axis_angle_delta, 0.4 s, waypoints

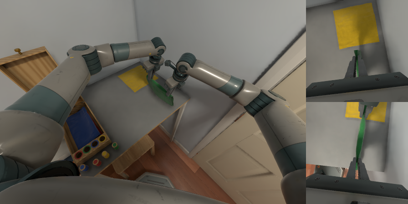R 631 -1 132, 16 20 -97, 76 -65 0, 9. L 754 142 133, 17 20 -97, 75 -66 0, 9. Base. Head 10 52. Camera 132 13 676, 60 11 -79, 17 -98 0

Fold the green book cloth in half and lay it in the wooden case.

right position: -1.9 1.7 4.5; rotation: -0.06 -0.35 -0.94 0.8; gripper: 0.4
left position: -1.9 1.7 4.5; rotation: -0.10 -0.45 0.89 0.4; gripper: 0.6
base: 0.0 0.0 0.0
head: -0.1 0.0
